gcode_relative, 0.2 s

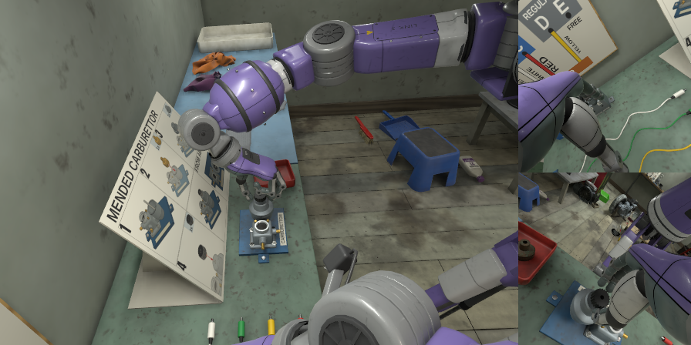R 514 -182 101, -1 2 -100, -100 -5 1, 34, tips 15 23 124, 24 72 125, 7 71 125, -10 40 66. L 537 237 199, 0 0 -100, -100 0 0, 96, tips 15 12 123, 21 -106 124, 4 -106 125, -13 -107 122. Camera 500 348 623, 2 -76 -65, -100 2 -6

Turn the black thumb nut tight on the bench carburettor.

T1 G91 G1 X0.2 Y-0.2 Z-0.6 A0.1 B-0.2 C13.2 S34.5
